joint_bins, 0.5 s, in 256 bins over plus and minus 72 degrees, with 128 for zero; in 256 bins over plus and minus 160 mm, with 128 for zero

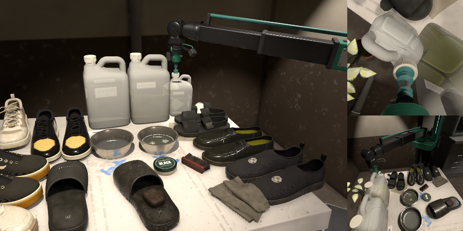R joints -6 94 221 221 0 -94 -172, 963 99 203, 0 0 -100, 3 100 0, 0. Torso joints 523. Camera 397 1209 573, 42 -81 -42, -89 -47 2

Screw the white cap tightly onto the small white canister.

128 127 128 128 128 129 149 0 128
